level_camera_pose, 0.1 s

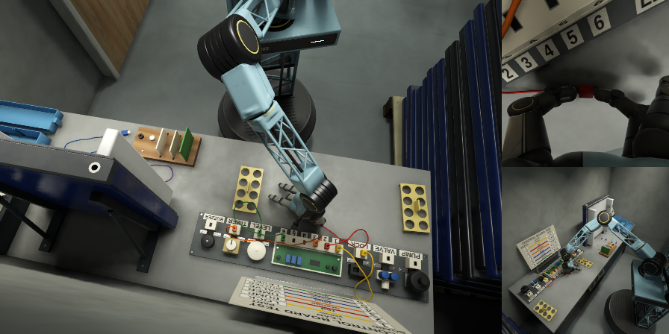R 164 1126 257, -3 100 4, -78 -5 63, 28, tips 0 -26 158, 30 125 157, 0 25 160, -30 122 159. Base. Camera 1140, -3 93 37, 100 3 0
R541782314497600504422495563028t500500500i500500500m500500500r500500500 B500500500

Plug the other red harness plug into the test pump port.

Rr500503497
